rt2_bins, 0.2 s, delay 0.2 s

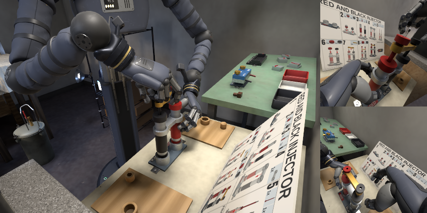R 494 -48 262, -22 22 -95, 61 79 4, 52, tips 15 14 125, 24 80 125, 7 80 126, -10 40 66, -22 39 59. L 425 51 107, 7 -82 -57, -100 -9 0, 40, tips 16 -20 124, 25 -75 125, 6 -75 125, -10 -43 56, -22 -42 51. Base. Camera 883 -253 475, -78 41 -47, 49 87 -6

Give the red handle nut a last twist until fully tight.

0 126 123 118 149 145 92 117 128 128 128 128 128 128 128 128 128 128 128 128 128 128 128 132 139 146 139 126 116 117 128 128 128 128 129 128 128 128 128 128 128 129 128 129 129 128 128 128
